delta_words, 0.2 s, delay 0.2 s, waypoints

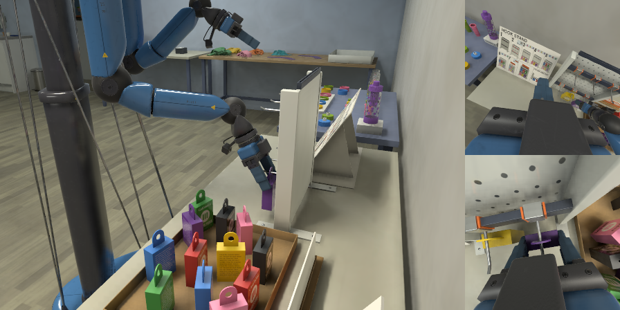R 105 446 895, 47 86 -20, -40 1 -92, 60. L 76 103 1243, 83 54 -14, -13 -7 -99, 0. Base. Camera 1301, 0 38 93, 100 0 0

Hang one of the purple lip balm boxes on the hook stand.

R right 16 down 4 near 7 tipaway 0 open 11 L right 0 tipleft 1 open 1 B500500500
